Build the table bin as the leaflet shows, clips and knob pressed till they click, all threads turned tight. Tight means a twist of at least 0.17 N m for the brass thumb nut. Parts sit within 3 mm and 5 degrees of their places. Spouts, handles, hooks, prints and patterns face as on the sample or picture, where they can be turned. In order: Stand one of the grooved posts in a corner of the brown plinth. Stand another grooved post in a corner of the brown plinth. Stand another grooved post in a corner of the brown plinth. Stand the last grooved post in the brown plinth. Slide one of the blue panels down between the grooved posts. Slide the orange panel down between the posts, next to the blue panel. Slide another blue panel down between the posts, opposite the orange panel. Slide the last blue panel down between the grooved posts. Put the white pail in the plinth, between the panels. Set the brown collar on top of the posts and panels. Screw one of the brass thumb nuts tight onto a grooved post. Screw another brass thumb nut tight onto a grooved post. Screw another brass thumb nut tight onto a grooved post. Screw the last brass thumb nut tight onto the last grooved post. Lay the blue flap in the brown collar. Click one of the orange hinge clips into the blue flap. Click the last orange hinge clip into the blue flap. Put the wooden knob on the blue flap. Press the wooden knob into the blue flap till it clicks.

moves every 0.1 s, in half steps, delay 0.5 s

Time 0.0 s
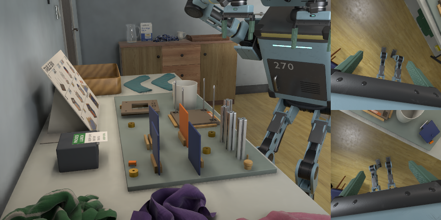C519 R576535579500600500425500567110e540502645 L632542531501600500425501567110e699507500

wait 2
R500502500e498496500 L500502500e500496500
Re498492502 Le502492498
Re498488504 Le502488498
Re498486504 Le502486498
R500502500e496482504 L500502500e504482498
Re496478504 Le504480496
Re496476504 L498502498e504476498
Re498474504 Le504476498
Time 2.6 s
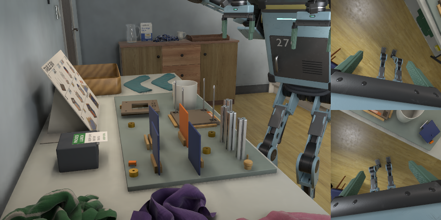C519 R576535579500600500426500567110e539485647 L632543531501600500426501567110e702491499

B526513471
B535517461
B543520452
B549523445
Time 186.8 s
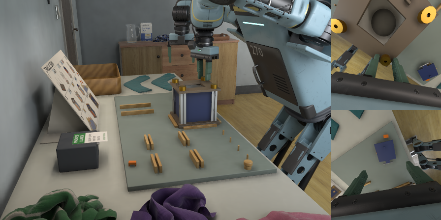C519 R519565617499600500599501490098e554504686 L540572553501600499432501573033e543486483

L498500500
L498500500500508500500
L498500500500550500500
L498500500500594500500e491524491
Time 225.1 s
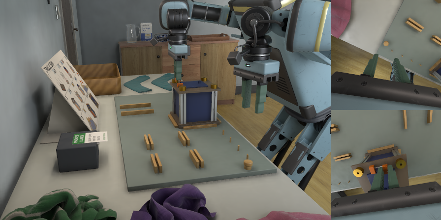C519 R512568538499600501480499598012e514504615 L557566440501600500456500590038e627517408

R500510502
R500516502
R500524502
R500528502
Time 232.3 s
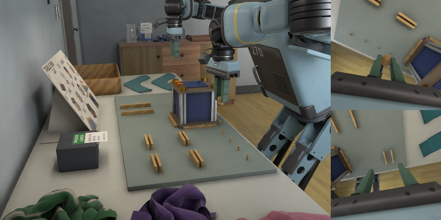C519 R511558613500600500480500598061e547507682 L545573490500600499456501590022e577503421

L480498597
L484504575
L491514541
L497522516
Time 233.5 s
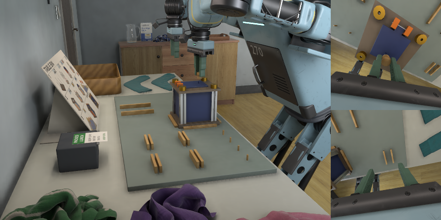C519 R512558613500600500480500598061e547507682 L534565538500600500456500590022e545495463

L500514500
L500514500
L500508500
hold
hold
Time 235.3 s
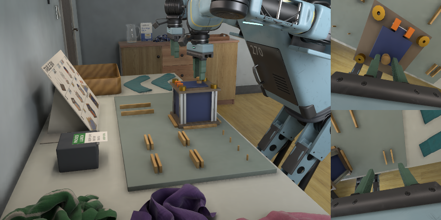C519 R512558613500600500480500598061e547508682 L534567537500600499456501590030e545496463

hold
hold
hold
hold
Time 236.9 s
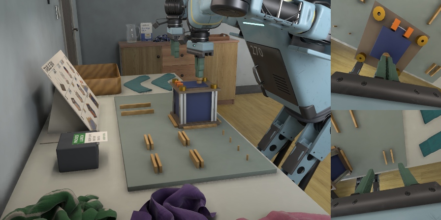C519 R512558613500600500480500598061e547508682 L534566537500600499456501590003e545495463

L500530498
hold
hold
L500536498
L500542498
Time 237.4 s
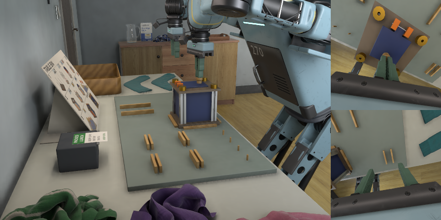C519 R512558613500600500480500598061e547508682 L534566537499600500456500590003e545495463

L500542498
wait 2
L500528498
L500516498
L500504498
L500492498500500500528
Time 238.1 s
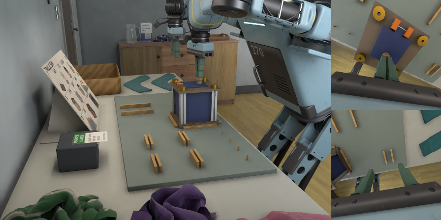C519 R512558613500600500480500598061e547508682 L534566537499600500456500590003e545496463

L500490500
hold
hold
hold
hold
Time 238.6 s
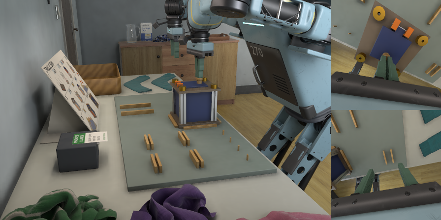C519 R512558613500600500480500598061e547508682 L534566537500600499456501590003e545496463

L500502500
L500510500
L500518500
L500520500
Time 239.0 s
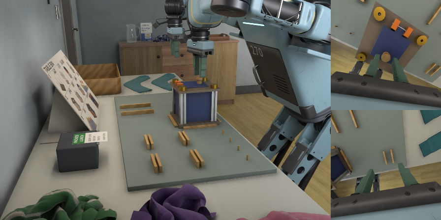C519 R512557613500600500480500598061e547508682 L534565537500600499456500590031e545495463

L500520500
hold
L500504500
hold
L500500500500500500484
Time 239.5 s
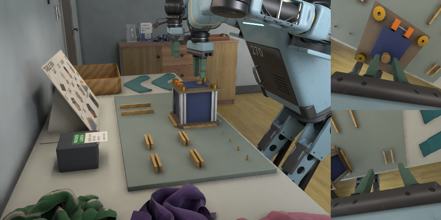C519 R512558613500600500480500598061e547508682 L534567537500600499456501590031e545496463

hold
hold
hold
hold
L500500500500500500492
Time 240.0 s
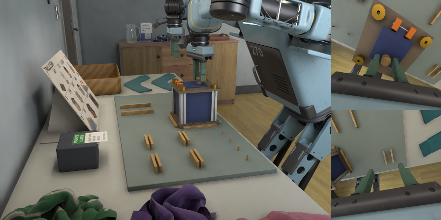C519 R512558613500600500480500598061e547508682 L534569537500600499456500590031e544498463

hold
hold
L500496500e502492502
L500492500e504486500
Le502492502
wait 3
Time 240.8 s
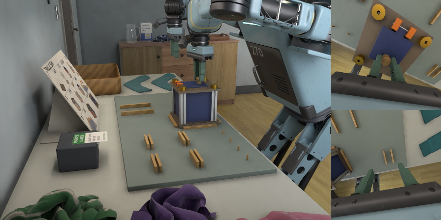C519 R512558613500600500480500598061e547508682 L534569537500600499456501590022e544498463

L500502500
L500506500500500500513
hold
hold
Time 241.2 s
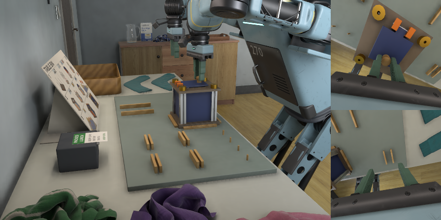C519 R512558613500600500480500598061e547508682 L534568537500600499456501590022e544496463

hold
L500498500
L502486498
L502470496
L509444487
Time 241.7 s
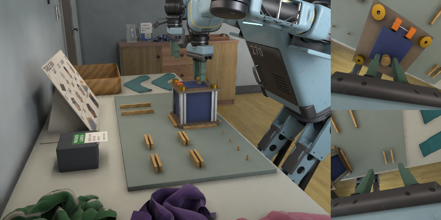C519 R512558613500600500480500598061e547507682 L534569537500600499456501590035e544497463

L520422476
L527412466
L527418462500500500540
L521440470500500500540e531466470
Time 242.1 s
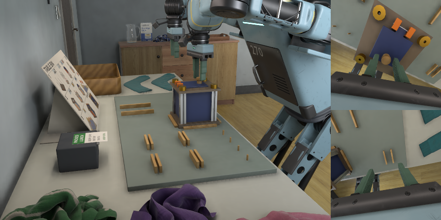C519 R512558613500600500480500598061e547508682 L534567537500600499456501590035e545496463

L513464483500500498540
L507484493498500498540
L502496498498500500540
L500500500500500500534
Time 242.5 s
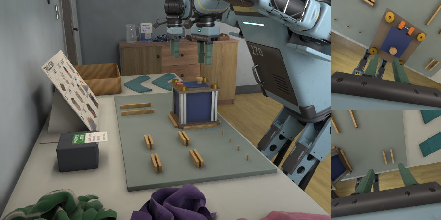C519 R512558613500600500480500598061e547507682 L538550531500600499456500590035e550489457

hold
hold
hold
hold
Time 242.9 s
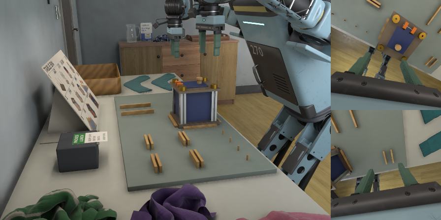C519 R512558613500600500480500598061e547507682 L541543528500600499456501590083e554484452

hold
hold
hold
hold
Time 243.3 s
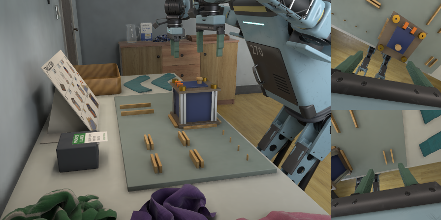C519 R512558613500600500480500598061e547507682 L541543528500600499456501590110e555484452

hold
hold
hold
hold
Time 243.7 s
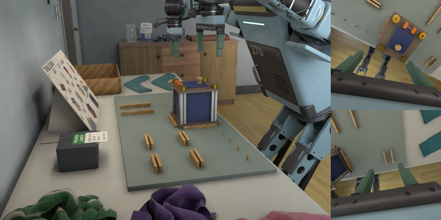C519 R512558613500600500480500598061e547507682 L541543528500600499456501590110e554484452

hold
hold
hold
hold
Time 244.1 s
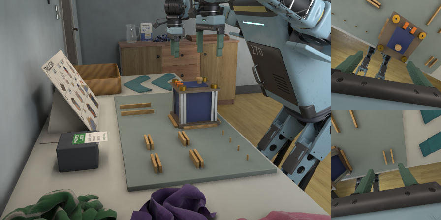C519 R512558613500600500480500598061e547507682 L541543528500600499456501590110e554484452

done
